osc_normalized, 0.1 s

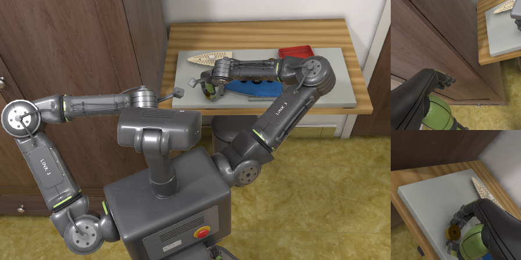R 440 -322 36, 0 0 -100, 100 -7 0, 28, tips 14 27 124, 23 70 125, 6 69 125, -10 43 56, -22 41 51. L 311 -50 156, 0 0 -100, -100 0 0, 96, tips 15 12 123, 21 -106 124, 4 -106 125, -13 -107 122, -28 -104 102. Base. Camera -505 98 1074, 60 -22 -77, -42 -90 -7

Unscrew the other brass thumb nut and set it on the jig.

[0.000, 0.000, 0.000, 0.000, 0.000, 0.000, 0.33, 0.000, 0.000, 0.000, 0.000, 0.000, 0.000, 0.000, 0.000, 0.000, 0.000, 0.000, 0.000, 0.000, 0.000, 0.000, 0.000, 0.000, 0.000, 0.000, 0.000, 0.000, -1.00, 0.000, 0.000, 0.000, 0.000, 0.000, 0.000, 0.000, 0.000, 0.000, 0.000, 0.000, 0.000, 0.000, 0.000, 0.000, 0.000, 0.000, 0.000]
